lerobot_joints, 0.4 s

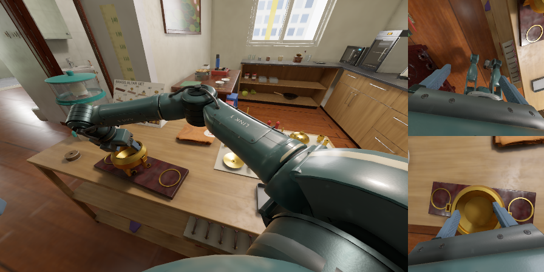R joints 96 5 -101 65 -107 88 100, 607 -55 164, 35 -30 -89, -63 -78 1, 74. L joints 107 42 -64 118 -59 115 -94, 315 159 359, 0 0 -100, 0 -100 0, 110. Torso joints 337. Base. Head -37 36. Camera 100 -53 520, 65 -49 -59, -60 -80 0
{"right_j1.pos": 96.2, "right_j2.pos": 5.1, "right_j3.pos": -101.2, "right_j4.pos": 64.7, "right_j5.pos": -107.1, "right_j6.pos": 87.7, "right_j7.pos": 99.6, "right_grip.pos": 68, "left_j1.pos": 107.0, "left_j2.pos": 42.4, "left_j3.pos": -63.9, "left_j4.pos": 118.1, "left_j5.pos": -58.6, "left_j6.pos": 115.2, "left_j7.pos": -94.1, "left_grip.pos": 100, "t1.pos": 336.8, "forward.pos": 0.0, "left.pos": 0.0, "turn_left.pos": 0.0, "pan.pos": -37.0, "tilt.pos": 36.0}

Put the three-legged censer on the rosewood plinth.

{"right_j1.pos": 96.5, "right_j2.pos": 5.4, "right_j3.pos": -101.1, "right_j4.pos": 64.6, "right_j5.pos": -107.3, "right_j6.pos": 87.6, "right_j7.pos": 99.0, "right_grip.pos": 79, "left_j1.pos": 107.0, "left_j2.pos": 42.5, "left_j3.pos": -63.8, "left_j4.pos": 118.3, "left_j5.pos": -58.5, "left_j6.pos": 115.1, "left_j7.pos": -93.9, "left_grip.pos": 100, "t1.pos": 337.2, "forward.pos": 0.1, "left.pos": 0.1, "turn_left.pos": 0.0, "pan.pos": -36.9, "tilt.pos": 36.1}
